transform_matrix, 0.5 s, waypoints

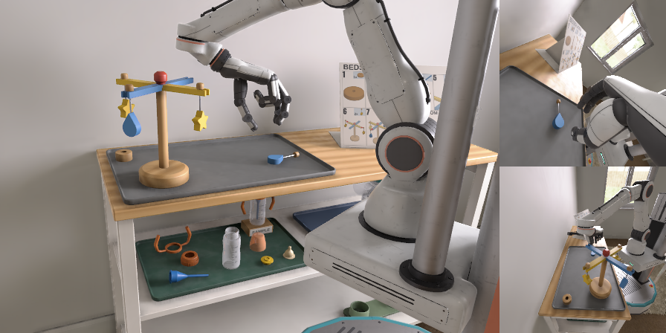R 512 -36 132, -29 -11 -95, -55 -79 26, 47, tips 21 32 176, 34 101 178, 9 101 178, -14 57 93, -31 55 85. Camera -208 819 431, 62 -69 -36, -73 -68 4
matrix: 0.781 -0.552 -0.290 0.512 -0.600 -0.793 -0.107 -0.036 -0.171 0.258 -0.951 0.132; gripper: 0.047; thumb: 0.021 0.032 0.176; index: 0.034 0.101 0.178; middle: 0.009 0.101 0.178; ring: -0.014 0.057 0.093; little: -0.031 0.055 0.085

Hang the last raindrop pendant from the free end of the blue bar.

matrix: 0.379 -0.910 -0.167 0.504 -0.923 -0.384 -0.007 -0.052 -0.058 0.157 -0.986 0.093; thumb: 0.022 0.032 0.176; ring: -0.014 0.057 0.094; little: -0.030 0.056 0.085
